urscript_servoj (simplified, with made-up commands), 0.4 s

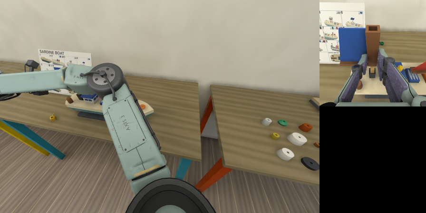R joints -34 111 -98 76 -128 104 100, 623 574 1026, 88 1 -47, 1 -100 0, 21. Torso joints 599. Base. Head 12 44. Camera 236 17 1333, 70 15 -70, 21 -98 0
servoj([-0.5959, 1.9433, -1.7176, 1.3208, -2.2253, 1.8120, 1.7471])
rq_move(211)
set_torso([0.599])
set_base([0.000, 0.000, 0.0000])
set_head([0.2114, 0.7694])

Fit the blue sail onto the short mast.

servoj([-0.5899, 1.8763, -1.7578, 1.3650, -2.2609, 1.7982, 1.8241])
rq_move(255)
set_base([0.000, 0.000, -0.0001])
